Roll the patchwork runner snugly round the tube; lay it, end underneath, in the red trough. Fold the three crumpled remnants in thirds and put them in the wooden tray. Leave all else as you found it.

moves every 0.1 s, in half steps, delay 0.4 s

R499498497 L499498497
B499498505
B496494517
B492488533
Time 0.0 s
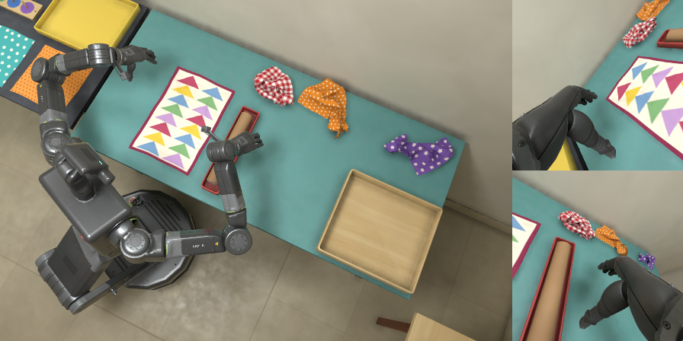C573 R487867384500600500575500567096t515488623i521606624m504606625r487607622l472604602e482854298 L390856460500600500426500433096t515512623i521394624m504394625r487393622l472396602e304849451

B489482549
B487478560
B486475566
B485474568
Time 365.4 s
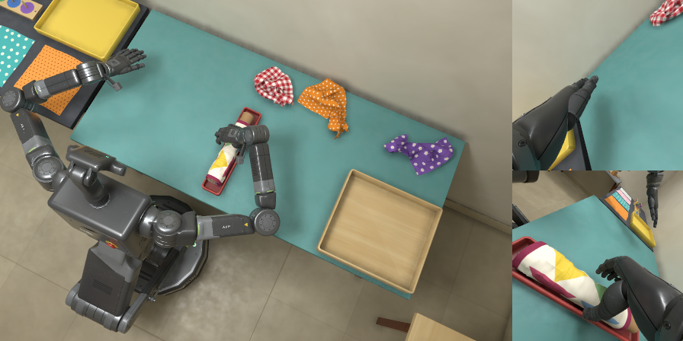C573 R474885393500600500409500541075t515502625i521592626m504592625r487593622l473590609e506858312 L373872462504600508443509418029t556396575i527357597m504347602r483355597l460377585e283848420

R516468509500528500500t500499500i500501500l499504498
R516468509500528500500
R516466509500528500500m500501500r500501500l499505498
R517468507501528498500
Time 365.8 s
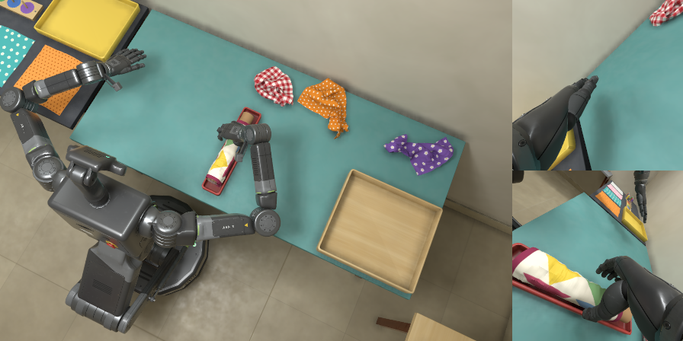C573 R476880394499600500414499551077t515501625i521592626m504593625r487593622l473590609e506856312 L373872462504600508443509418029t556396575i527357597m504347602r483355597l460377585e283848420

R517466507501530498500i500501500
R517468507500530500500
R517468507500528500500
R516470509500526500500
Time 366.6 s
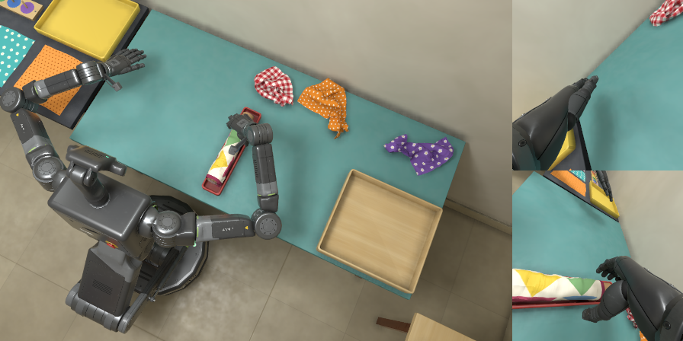C573 R483868398499600500440499580079t515500625i521594626m504593625r487594622l473593608e507851310 L373872462504600508443509418029t556396575i527357597m504347602r483355597l460377585e283848420

R501496498
hold
hold
hold
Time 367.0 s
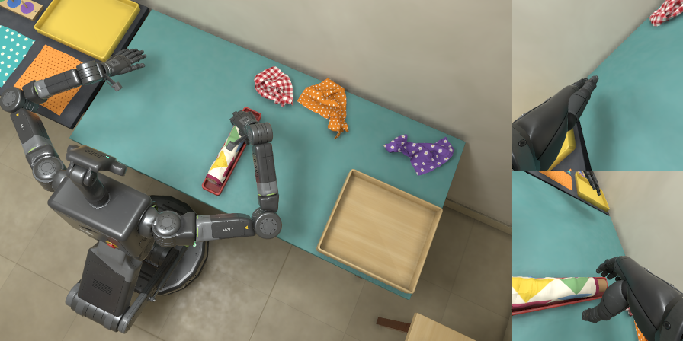C573 R485864399499600500450499586080t515499625i521594626m504594625r488595622l473593608e507850310 L373872462504600508443509418029t556396575i527357597m504347602r483355597l460377585e283848420

R507496504501506498500
R519494510503514499500e501492498
R533492520503522499500
R541492524504528500500
R544490528504532502500
R548490528504534500500
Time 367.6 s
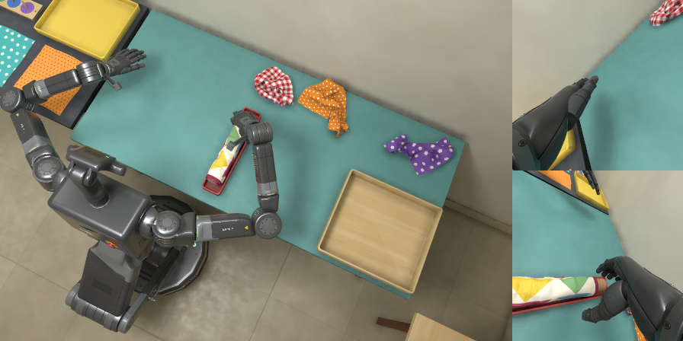C573 R486864399499600500451500587080t515499625i521594626m504594625r488595622l473593608e507850310 L373872462504600508443509418029t556396575i527357597m504347602r483355597l460377585e283848420

R548490528504534500500
R547490527504532500500
R546490529504532500500
R547490530505532498500t500501500i500499500m500499500r500499500l500502499
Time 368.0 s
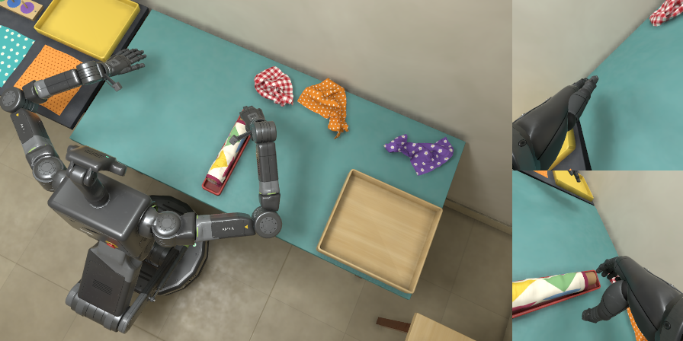C573 R493863404499600502467497594080t515499625i521594626m504594625r488595622l473593608e507848311 L373872462504600508443509418029t556396575i527357597m504347602r483355597l460377585e283848420

R547494532505532498500t501503500
R547494534505532498500t500501500m500498500l499500500
R544498540505532498500m500499500r500497500
R545500542505532498500t500505500i500497500m500498500r500494500l499498501
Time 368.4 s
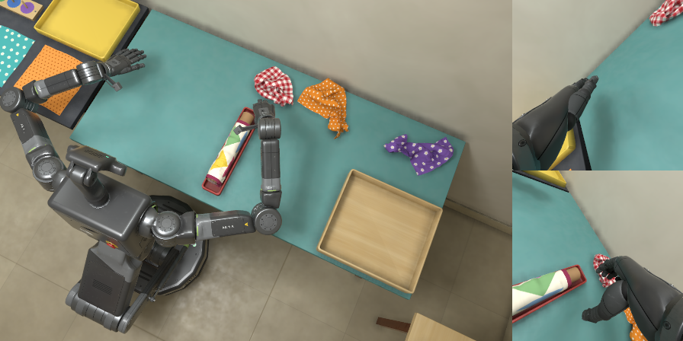C573 R503861410499600505489495599080t515499625i521594626m504594625r488595622l473593608e507848314 L373872462504600508443509418029t556396575i527357597m504347602r483355597l460377585e283848420

R545504547505532498500t500501500i500499500m500498500r500499500
R545504547506532497500t500504500i500496500m500495500r499496500l500498500e491494538
R541504542506530497500t500503500i500496500m500495500r499496500
R536502535505526498500m500495500l500498500
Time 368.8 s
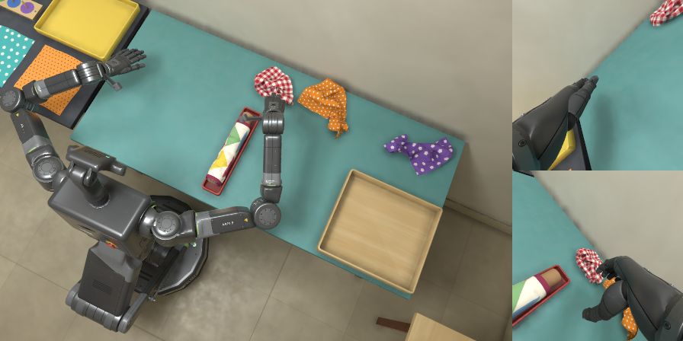C573 R513861417501600508511492599077t515501625i521593626m504593625r488593622l473591609e506847319 L373872462504600508443509418029t556396575i527357597m504347602r483355597l460377585e283848420

R526502528505520498500t500503500i500496500m500496500r500497500
R517502518504514497500t500503500i500496500
R509500509t500503500i500499500
Rt500501500i500499500
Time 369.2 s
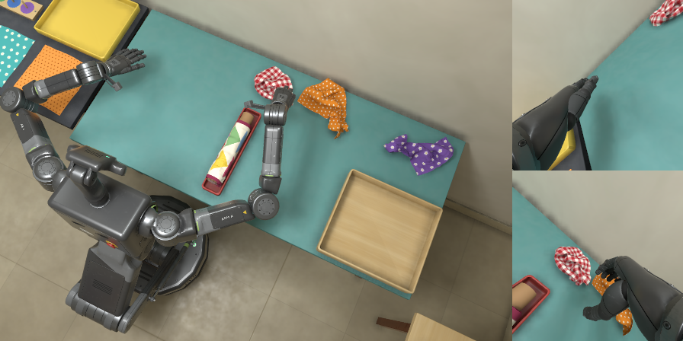C573 R522862427504599511532488594069t515505625i521589626m504588625r487588622l473588609e505846326 L373872462504600508443509418029t556396575i527357597m504347602r483355597l460377585e282848420

R498496499500500500500t500502500i500498500m500499500
Rt500508500i500495500m500497500
Rt500501500i500499500m500499500
R500504500503500499500t500499500r500499500l500499500
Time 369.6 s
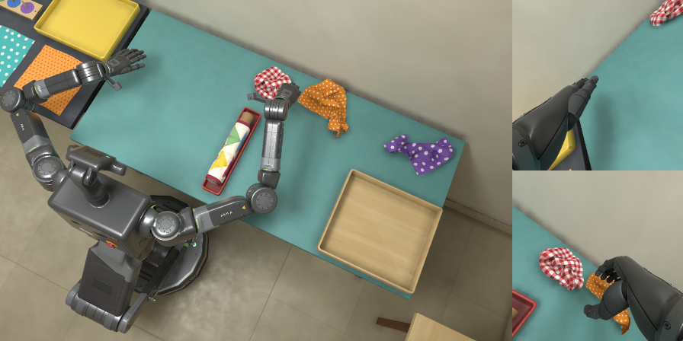C573 R526863431506599513542486590062t515508625i521585626m504584625r487585622l472587609e503846331 L373872462504600508443509418029t556396575i527357597m504347602r483355597l460377585e282848420

R502512501509498496500
R504524505517498493500t500503500i500498500m500499500r500497500l500498500
R507536508524496490500t500509499i500495499m500498499
R509544509529496488500t500503500i500497500m500497500r500497500l500497500
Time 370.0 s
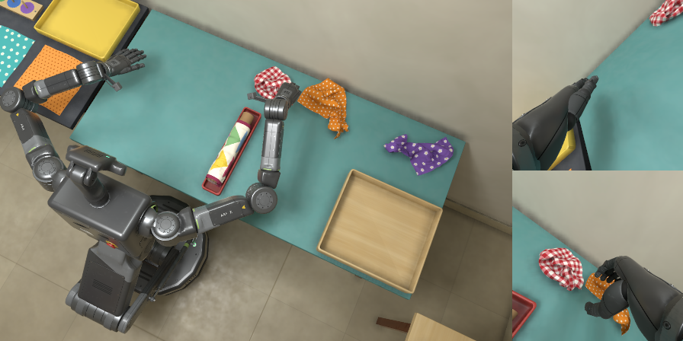C573 R526863432506599513542486590054t515513625i521582626m504582625r487585622l472587609e503846331 L373872462504600508443509418029t556396575i527357597m504347602r483355597l460377585e282848420

R508548511532496487500t500504500i500497500m500497500
R508546511532496487500t500499500m500499500r500498500
R508548511532496487500t500502500r500497500l500498500
R508548511532496487500t500507499i500496500m500498500r500496500l500496500
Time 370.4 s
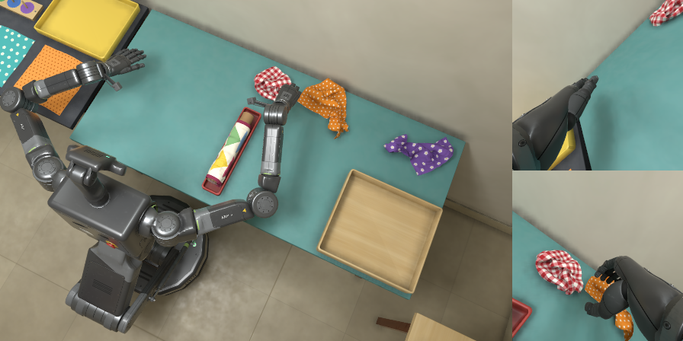C573 R527867433510597523540475588052t515514625i521581625m504582625r487582622l473585609e504851327 L373872462504600508443509418029t556396575i527357597m504347602r483355597l460377585e282848420

R508548511532496487500t500499500i500499500m500499500
R508544511530494487500t500504499i500497499m500498500r500497500l500496500
R508544511530494487500t500499500i500499500l500499500
R506540510524496490500t500501500m500500501l500499500
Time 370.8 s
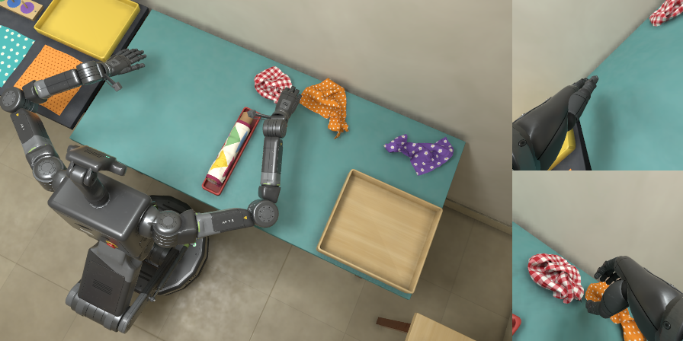C573 R530877437517589543534454582048t515516624i521578625m504580625r487580622l473582609e504860319 L373872462504600508443509418029t556396575i527357597m504347602r483355597l460377585e282848420

R502536508t501507499i500496500m500498500
R502526508t501514498i500492499m500496500
R502522505t500498501i500501500m500499500
R501516503m500498500
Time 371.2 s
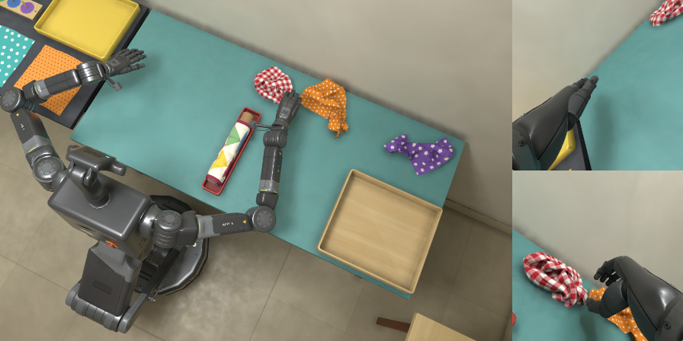C573 R532886440522576561527435571041t515520624i521575625m504578625r487576622l473577609e502870316 L373872462504600508443509418029t556396575i527357597m504347602r483355597l460377585e282848420

R502510501t499491501m500499500
R500506500i500501500
hold
hold
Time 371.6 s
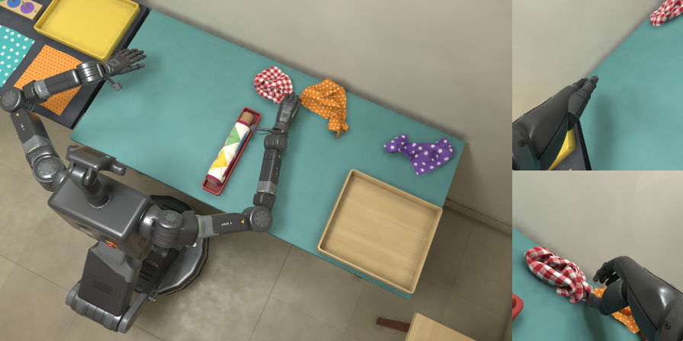C573 R532892442523572565525431568030t516528623i521570625m504575625r487576622l473577609e499876317 L373872462504600508443509418029t556396575i527357597m504347602r483355597l460377585e282848420

hold
hold
Lt510506502i499504505m500502502r500500501
Lt522528517i497515515m500512511r501506506l501501502
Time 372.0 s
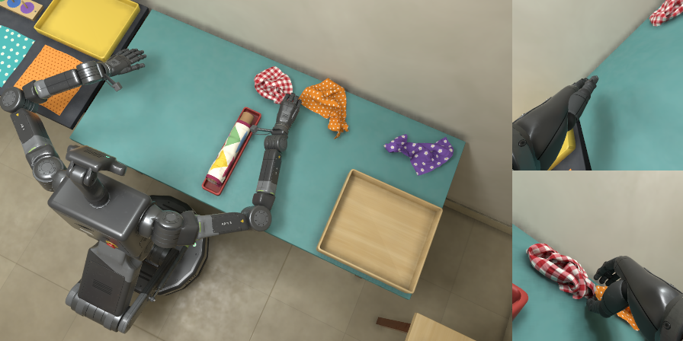C573 R533894442524572565525431568040t515519624i521574625m504574625r487576622l473577609e498877318 L373872462504600508443509418029t556396575i527357597m504347602r483355597l460377585e282848420

Lt516558536i496524520m500528519r502513512l503504506
Lt485582545i496531520m500534518r504527519l507511512
Lt440589531m500531511r504529517l509512512
Lt444560513i498513506m500519504l508513511
Lt468531499r501512505
Lt490510497r500505502l502505504
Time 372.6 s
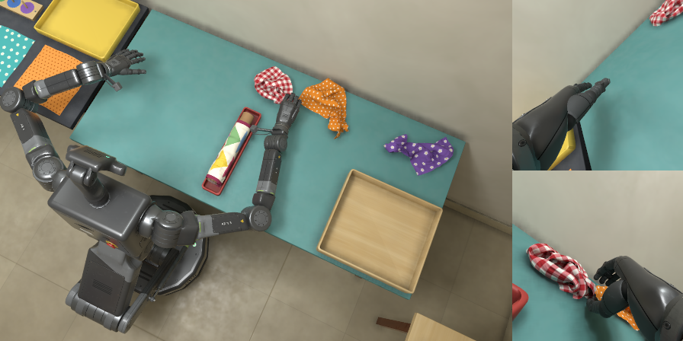C573 R533894442524572565525431568041t515519624i521574625m504574625r487576622l473577609e498877318 L373872462504600508443509418042t576423592i524371611m504361614r484362604l462378587e282848420

Lt495503499
R500496500
R501496503
R502498505501500498500t500501500r500499500l500499500
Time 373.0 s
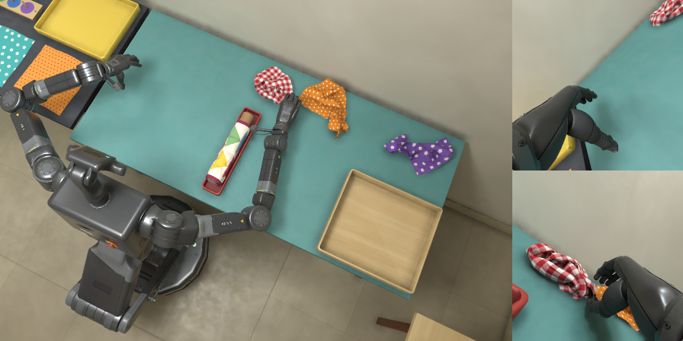C573 R533894442524572565525431568041t515519624i521574625m504574625r487576622l473577609e498877318 L373872462504600508443509418096t520509624i521394624m504392625r487391621l471395601e282848420

R502498510
R503498515
R505496516i500499500m500499500
R505498516
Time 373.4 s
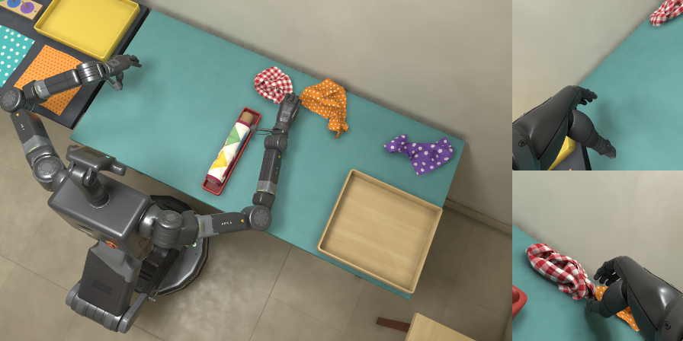C573 R533894442524572565525431568041t515519624i521574625m504574625r487576622l473577609e498876318 L373872462504600508443509418096t515512623i521394624m504393625r487393622l472396602e282848420

R504498514502500501500
R502498513r500499500
R502498508
R501496507501500498500
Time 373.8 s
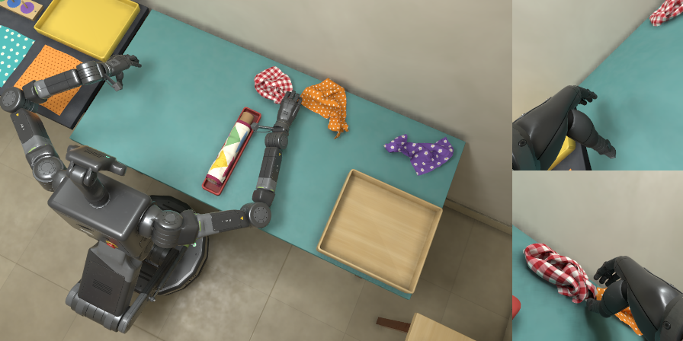C573 R534894445524572565524431568040t515520624i521574625m504574625r487575622l473576609e498876321 L373872462504600508443509418096t515512623i521394624m504393625r487393622l472396602e282848420

hold
hold
hold
Rt500502500i500498500m500497500r500496500l500498500
